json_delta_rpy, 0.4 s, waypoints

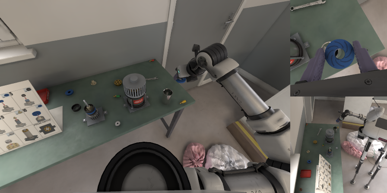R 674 -192 225, 55 8 -83, 15 -99 0, 51. Base. Camera 246 -1 597, 63 -1 -77, -2 -100 0

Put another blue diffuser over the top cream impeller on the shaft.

{"arm": {"position": {"x": -9.1, "y": 4.7, "z": 18.2}, "rotation": {"roll": 0.0, "pitch": 0.0, "yaw": -3.5}, "grip": 0.37}}
